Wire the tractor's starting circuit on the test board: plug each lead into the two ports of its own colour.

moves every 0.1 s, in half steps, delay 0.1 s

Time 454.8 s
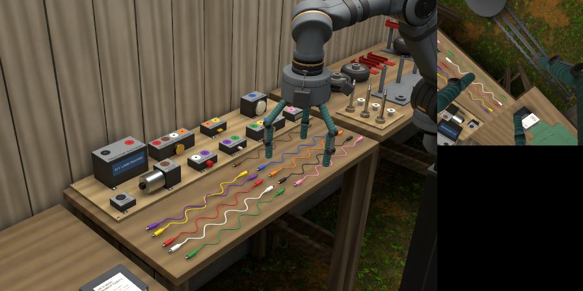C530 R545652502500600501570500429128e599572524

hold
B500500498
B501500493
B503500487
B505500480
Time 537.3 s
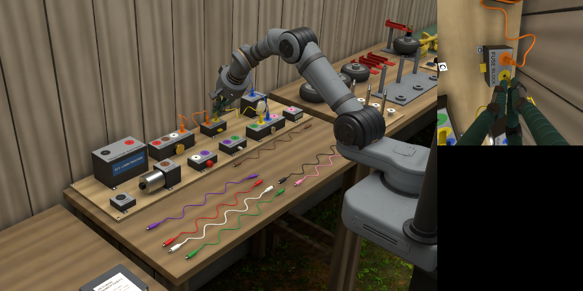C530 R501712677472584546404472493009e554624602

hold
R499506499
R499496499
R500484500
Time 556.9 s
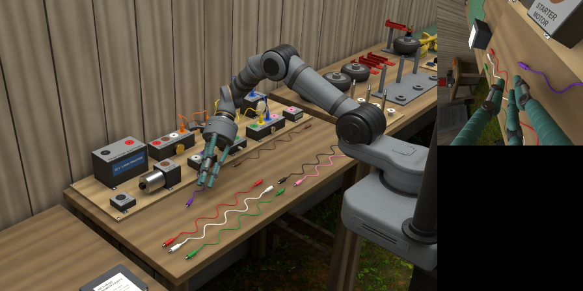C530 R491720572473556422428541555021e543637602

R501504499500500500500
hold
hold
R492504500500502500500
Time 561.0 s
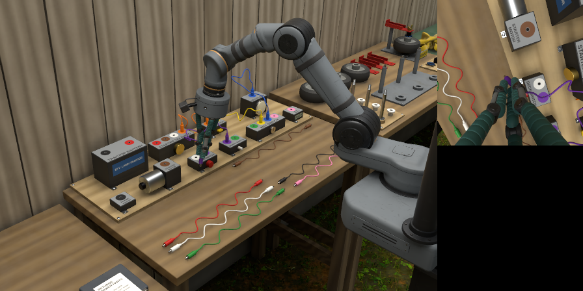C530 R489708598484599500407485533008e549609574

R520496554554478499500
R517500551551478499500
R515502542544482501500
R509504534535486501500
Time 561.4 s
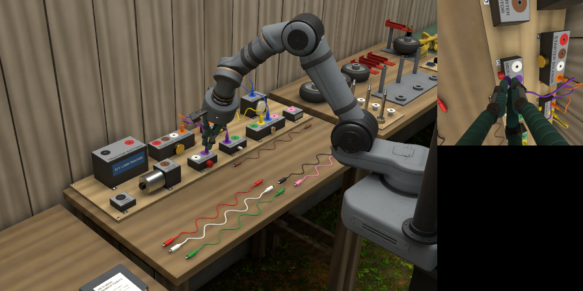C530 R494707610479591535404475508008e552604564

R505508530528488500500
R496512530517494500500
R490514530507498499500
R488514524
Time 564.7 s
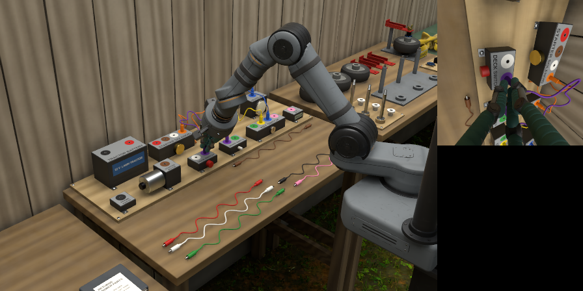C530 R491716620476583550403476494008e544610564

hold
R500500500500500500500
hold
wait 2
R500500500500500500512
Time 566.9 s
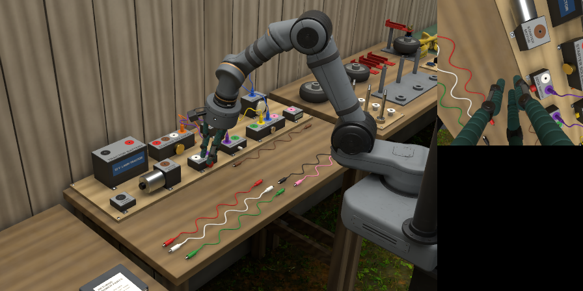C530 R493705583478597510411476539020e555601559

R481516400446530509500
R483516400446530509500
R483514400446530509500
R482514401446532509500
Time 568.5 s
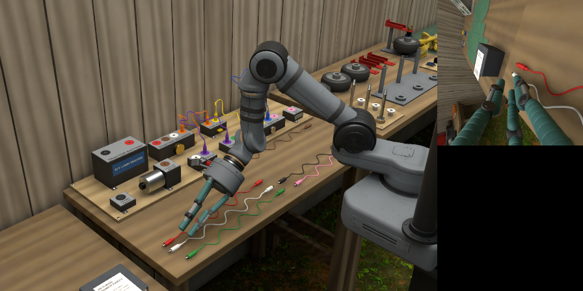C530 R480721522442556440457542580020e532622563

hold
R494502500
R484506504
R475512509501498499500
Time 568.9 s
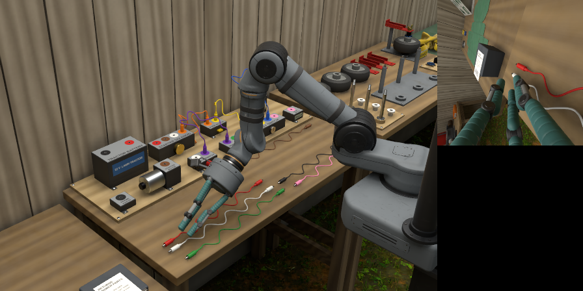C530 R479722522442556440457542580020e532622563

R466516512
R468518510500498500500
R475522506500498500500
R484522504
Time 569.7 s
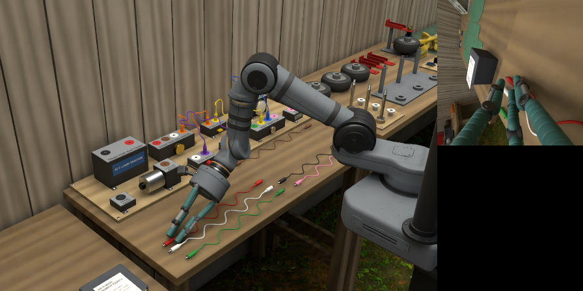C530 R471729524444556439456542579020e527630565

R500502500
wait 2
R500506500
R500510500500500500490
R500510500500500500490
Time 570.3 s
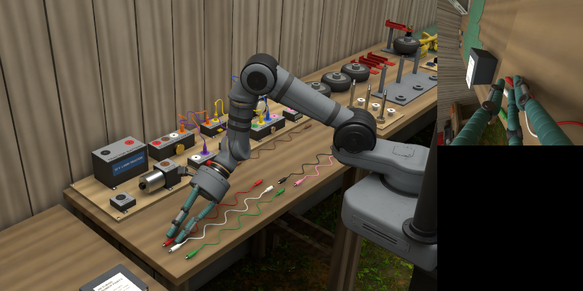C530 R471730524444556439456542579020e526631565

R500510500501500499490
R497508500501500499483
hold
hold
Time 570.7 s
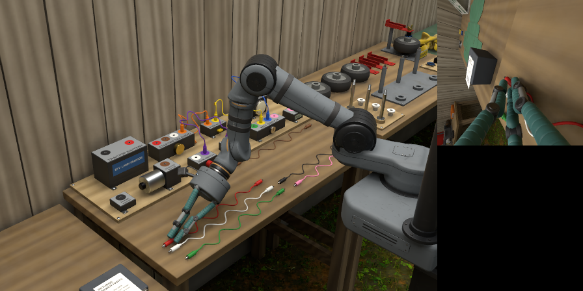C530 R471730524444556439456542579010e526631565

hold
hold
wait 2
R499494499
R499480499503498500500
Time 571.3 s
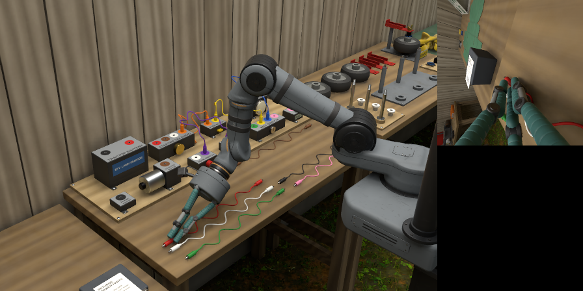C530 R471730524444556439456542579009e526632565

R499458501508494500500
R497442509518488498500
R492434537530480498500
R485432569540474497500
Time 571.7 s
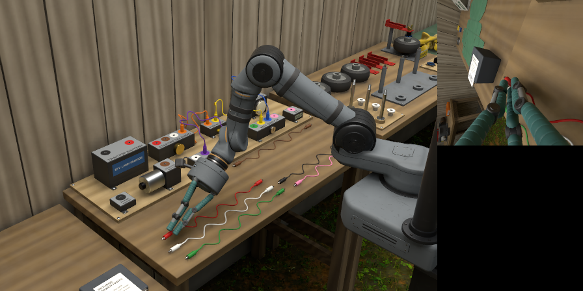C530 R471722525447560441452536580009e531623563

R480442598545470497500
R476456608549470498500
R476464611549470498500
R477468609549470498500
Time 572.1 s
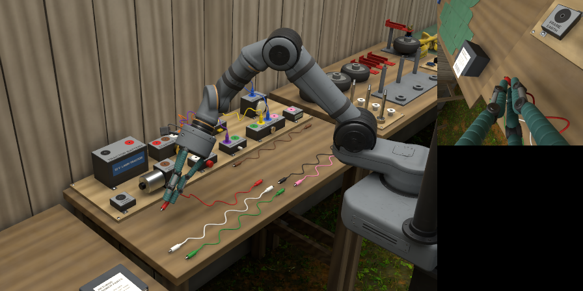C530 R467710543460579453435512575009e540613565

R478472608549470498500
R480476606549470498500
R483480606551470497500
R485488603551470497500
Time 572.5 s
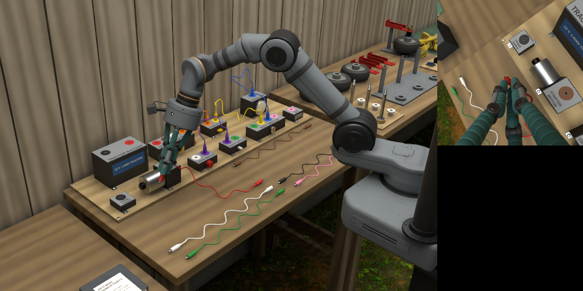C530 R462703567469592477420487558009e538615566

R485494603551470497500
R487498602549470498500
R490502602549470498500
R493506602551470497500
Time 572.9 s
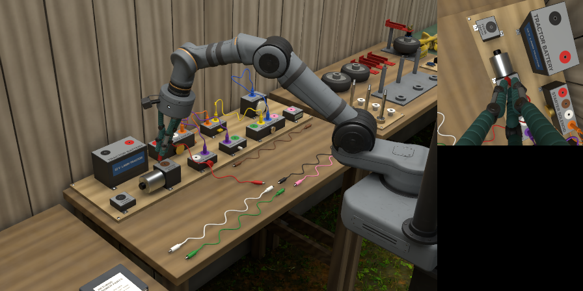C530 R459700590473596506409472531009e534620567

R494508600549470495500
R493510599549470495500
R492512591545472497500
R492514574537476497500
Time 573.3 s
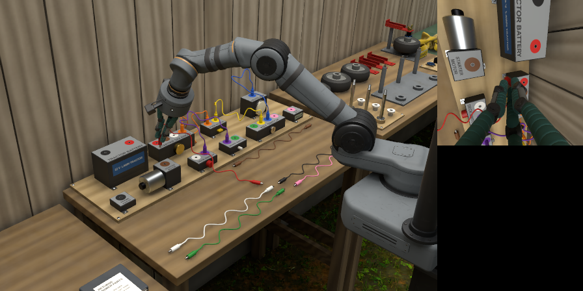C530 R457701612470589534405469499009e533622568

R488518555524486498500
R485520541511494500500
R486518528504496499500
R487514519
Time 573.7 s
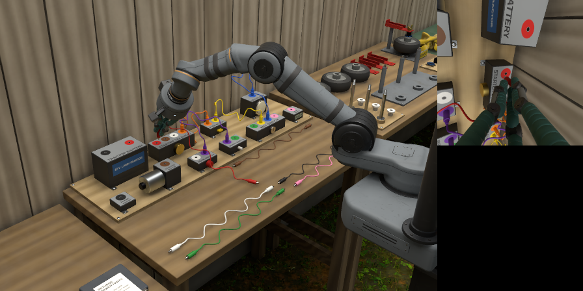C530 R454704624466582546406472482009e531625570

R493508507
R499504501
hold
R500500500
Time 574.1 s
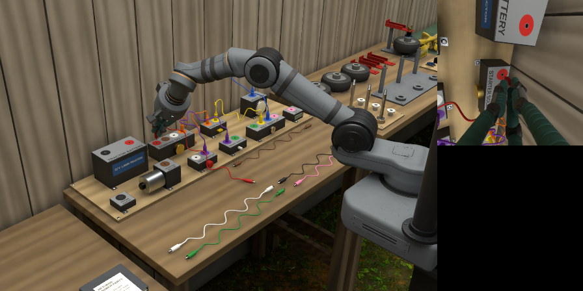C530 R452706627466582546406472481009e530629572

hold
hold
R499506501
R500512503
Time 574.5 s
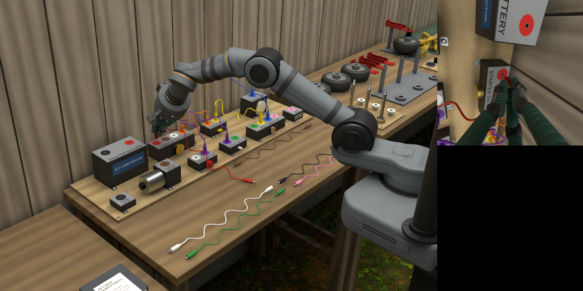C530 R452706627466582546406472481009e530629572

R500514503
R501512501
R500510500
R500512500
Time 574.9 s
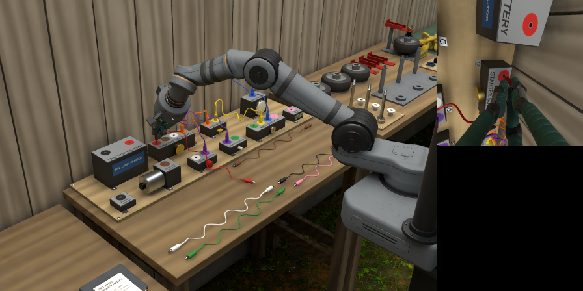C530 R452708627466582546406472481009e529630572

R499514499
R501518499
R501524499
R501530499
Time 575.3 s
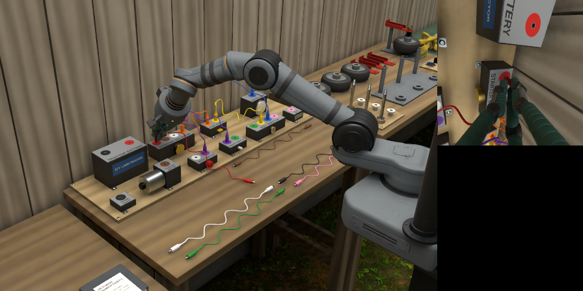C530 R452710627466581547406472480009e529631572

R501536499
R503540500
R503538500
R504532499
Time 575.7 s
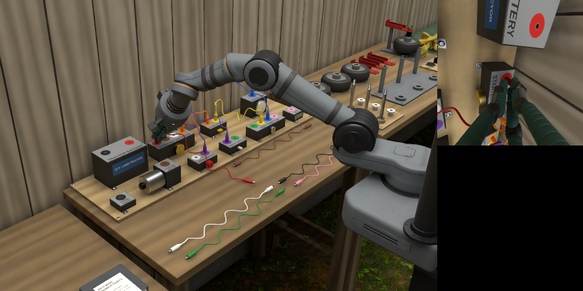C530 R452711627464580548407471480009e528631572

R501522499
R501510499
R500502500
R500498500
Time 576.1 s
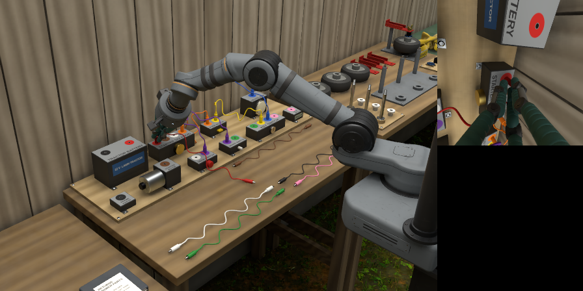C530 R452711627465581547406471480009e529631572

R500496500
hold
hold
R500496500501500501512
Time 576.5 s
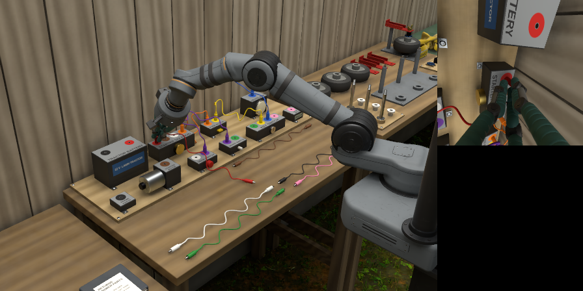C530 R452711628467582546406472481009e528631573

hold
R500498500500500500500
hold
R503496497
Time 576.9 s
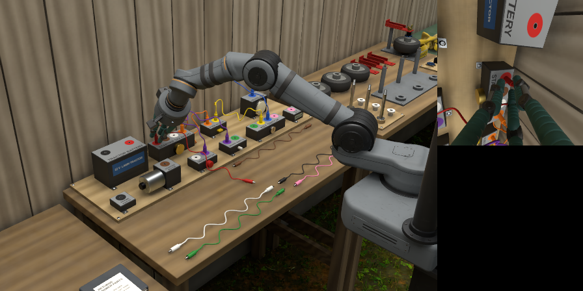C530 R452711627466582547406472481021e529631572

R510486487
R520470474
R528458463499498499500
R543446459494496492500
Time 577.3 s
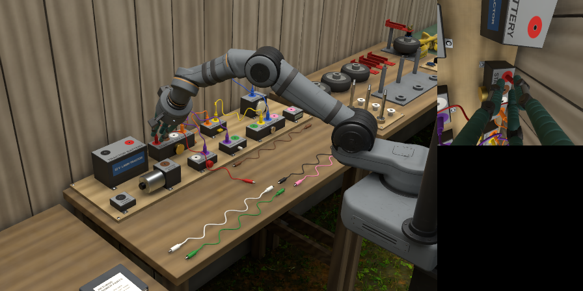C530 R454707625466582546406472480021e531626571

R562436460488492480500
R582436468486488475500
R597444478484486473500
R610460485483486472500
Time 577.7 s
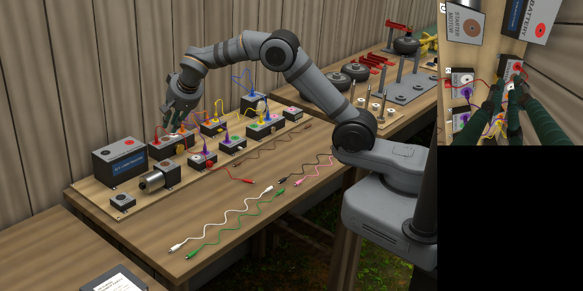C530 R466694617472588540405481476021e540614568

R614478489483488472500
R616496490483488472500
R617510489483486472500
R617518489483486472500
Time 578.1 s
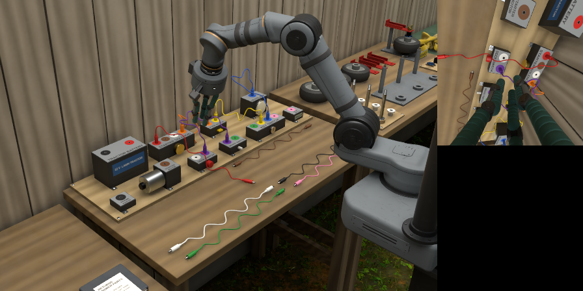C530 R490688614487595527405496468021e553605570

R616524490483488472500
R610528490484488473500
R600526492486488475500
R583522492487490479500
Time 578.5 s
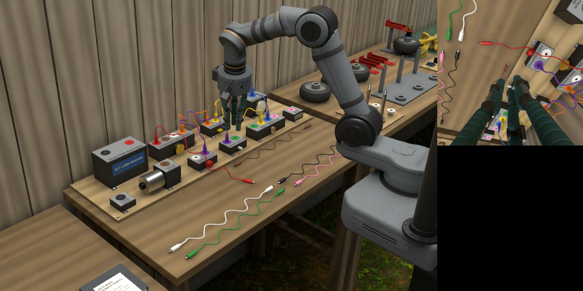C530 R515693612503599515410509458021e562601573

R562518494490494485500
R540512497494496489500
R517504497
hold
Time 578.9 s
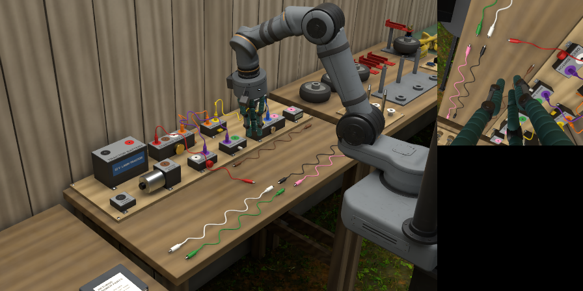C530 R529696610513599509413516452021e566600575

hold
hold
B500503500
B500513500
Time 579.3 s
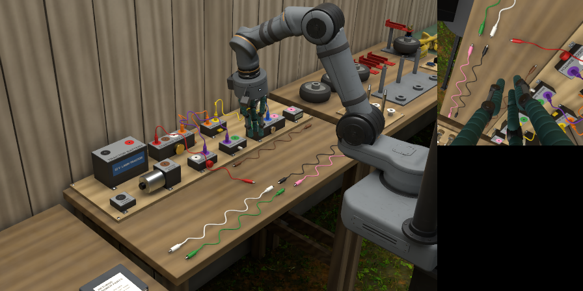C530 R530696610514599509414517452021e565600575

B499526500
B499540500
B500551500
B499557500
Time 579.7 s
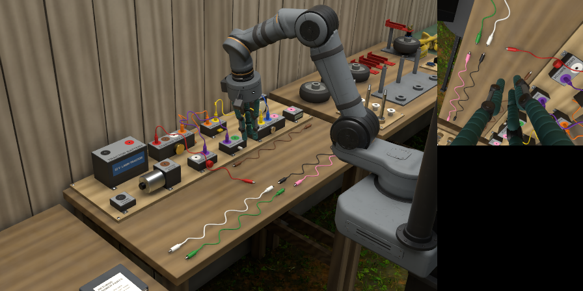C530 R523696603514599508414516452021e558600568

B499560500
B500561500
B499558500
B499552500
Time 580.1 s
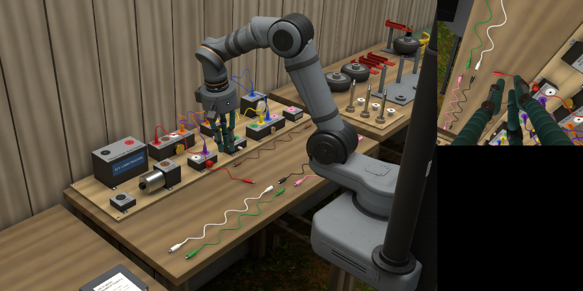C530 R504696584514599509414517452021e540600550

B500542500
B500530500
B499516500
hold
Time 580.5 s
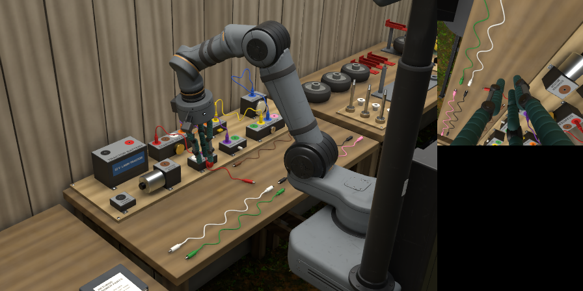C530 R490696570515598509414517452021e526600536

hold
hold
hold
hold
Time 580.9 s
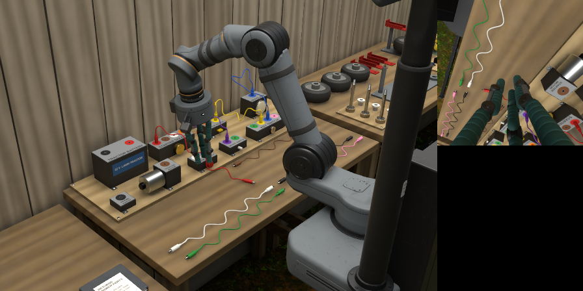C530 R490696570514599509414517452021e526600535

hold
hold
R509504511497498494500
R520506525493494490500
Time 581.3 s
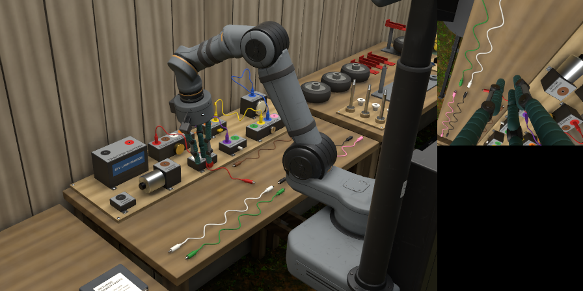C530 R490696570515599509414517452021e526600535

R533510544490490485500
R544514558486488478500
R556520572483484469500
R566524584481482465500
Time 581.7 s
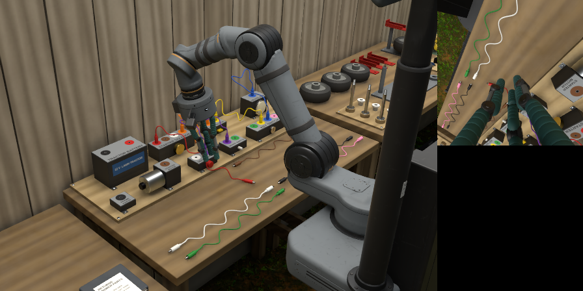C530 R497698578526597502420523445021e522606544

R570530588478480465500
R569538584478480465500
R561554566481482465500
R549566545483482466500
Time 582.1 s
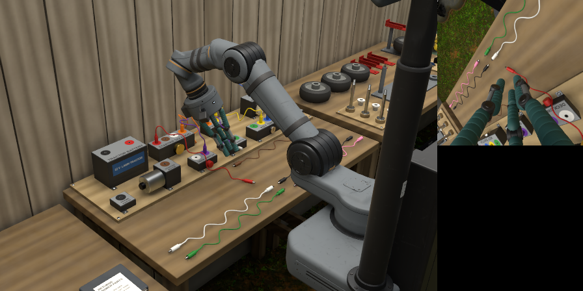C530 R511705597550586493436531430021e515624563

R531564522487484473500
R517554505491488480500
R508538500496492490500
R506528500
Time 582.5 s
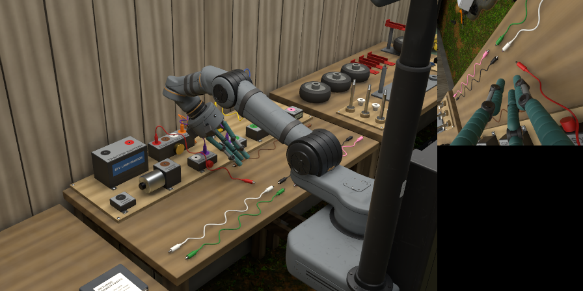C530 R519718603568573490450535420021e508645570

R503514500500500500500
R500504500
hold
hold
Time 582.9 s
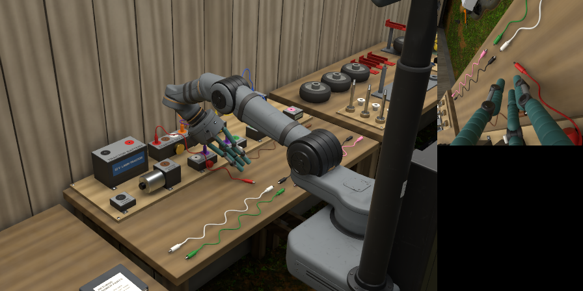C530 R520722602569572490452535419021e508648571

R500506489500502500500
R501514479500504500500
R503520472500506500500
R504526473500508500500
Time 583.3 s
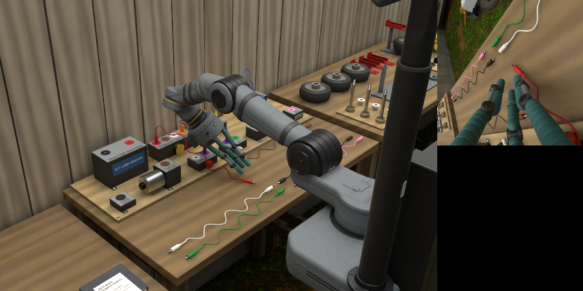C530 R520723600569572489451535420021e508647570

R503526483500506500500
R503522491
R503516497
R501510499
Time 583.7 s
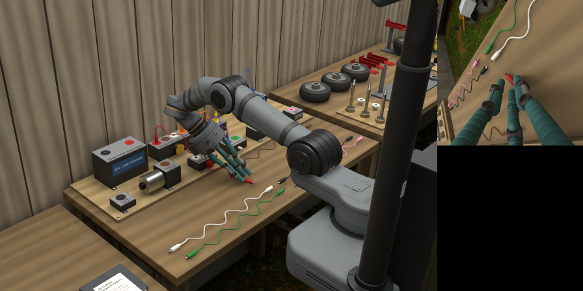C530 R521728596568572486448535422021e507647570

hold
hold
R500508503
R500510503500500500490
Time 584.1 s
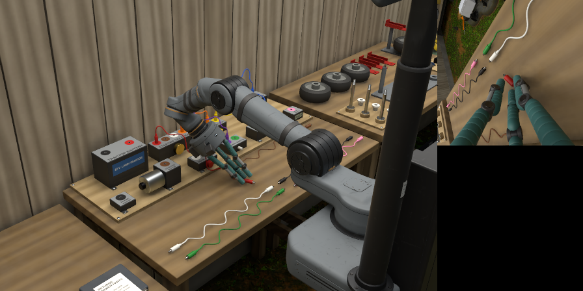C530 R521729596568572486448535422021e507648570

R500510503500500500490
R500510503499500501490
R501508504501500501483
R503506503500500500500
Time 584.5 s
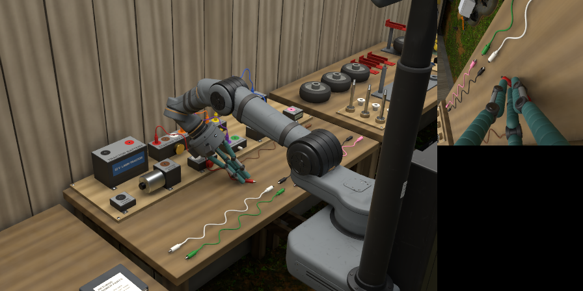C530 R521730596568572486447535422011e507648570

hold
R503504503
hold
hold
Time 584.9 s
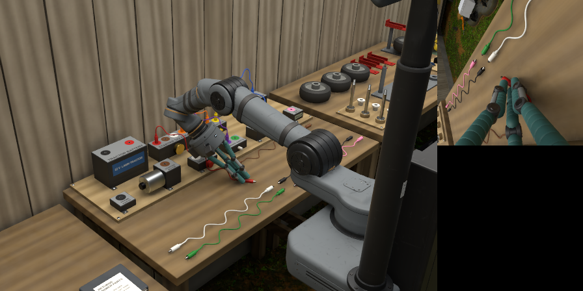C530 R521730596568572486447535422009e507648570

hold
R503494503
R503482503501500501500
R501460501503502508500
R494444500507504515500
R466432506513506530500
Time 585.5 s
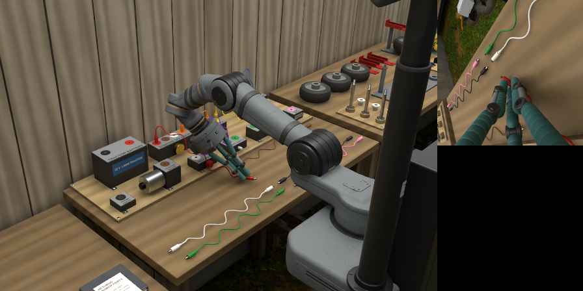C530 R521726596566574486446534423009e509643570

R435428509517510539500
R411438511519512544500
R400452514520512545500
R395460515522510546500
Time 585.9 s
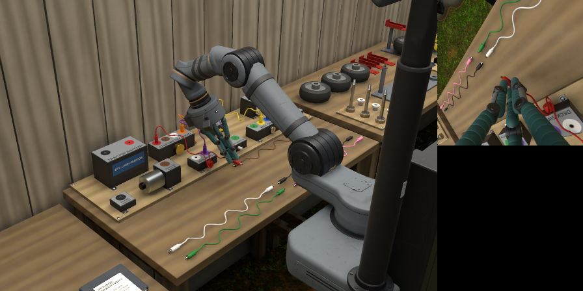C530 R509711598543590493433527431009e516624564

R397464514522510549500
R400466514522510549500
R400466514522512549500
R398468512522512549500
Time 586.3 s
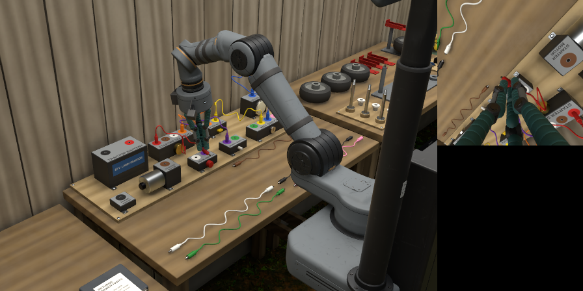C530 R486703601510599507421512440009e520614557

R400470511522510549500
R401472509522510549500
R401474509522512549500
R401476509522512549500
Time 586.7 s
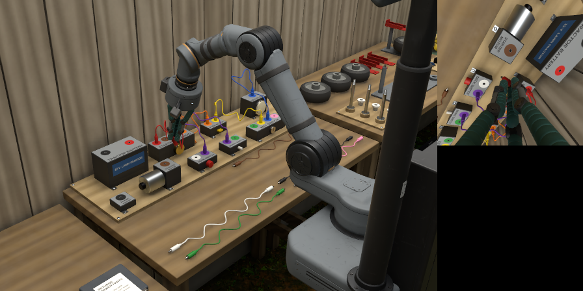C530 R464697603475594523416491447009e524607549

R404480509523510548500
R414486511520510542500
R429494512516508535500
R445504516510504521500
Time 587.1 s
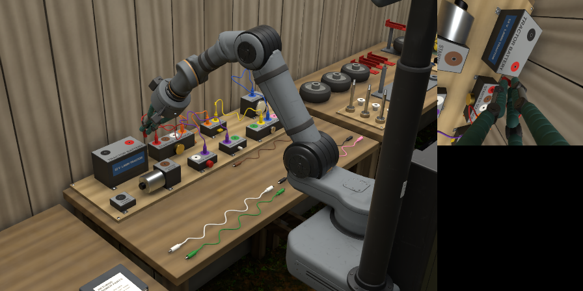C530 R444692605448576540418470451009e522606544

R459512519504502510500
R472514517503500503500
R483512514
R493506507
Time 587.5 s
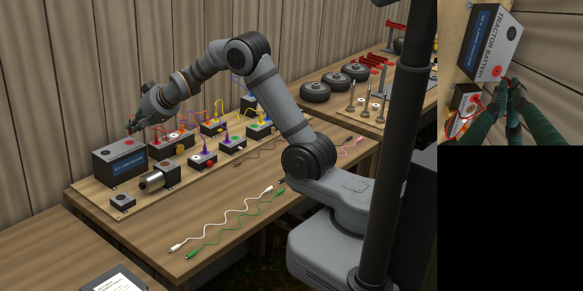C530 R434693609442568545420464451009e516610546

hold
hold
hold
hold
R500510494
